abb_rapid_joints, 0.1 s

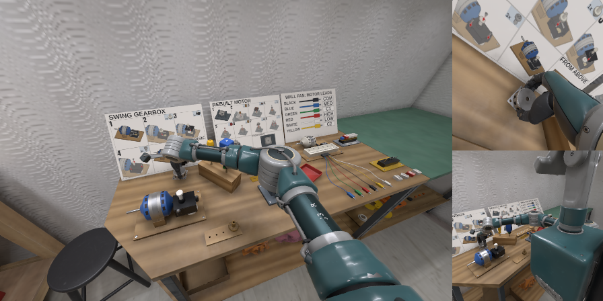R joints 86 7 -92 70 55 -66 61, 665 118 880, 0 0 -100, 99 17 0, 49, tips 15 15 124, 23 79 125, 6 79 126, -10 41 57, -22 41 52. Torso joints 625. Base. Head -9 36. Camera 142 -15 1362, 80 -13 -59, -16 -99 0
MoveAbsJ [85.7,7.5,-91.8,70.4,54.7,-65.9,61.2], vmax, fine, tool0;
g_MoveTo 49.1;
Set_thumb [15.2,15.0,124.5];
Set_index [23.4,78.9,125.5];
Set_middle [6.4,79.3,125.6];
Set_ring [-9.7,40.9,57.1];
Set_little [-21.7,41.2,52.2];
Set_torso [625.3];
Set_base [0.0,0.0,0.0];
Set_head [-9.0,36.0];

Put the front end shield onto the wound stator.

MoveAbsJ [88.1,8.0,-89.6,71.2,57.1,-68.4,59.1], vmax, fine, tool0;
g_MoveTo 34.2;
Set_thumb [15.4,28.4,122.5];
Set_index [22.8,73.1,125.0];
Set_middle [6.3,71.3,124.1];
Set_ring [-9.7,41.1,56.7];
Set_little [-21.6,42.0,50.5];
Set_base [0.0,-0.1,0.0];
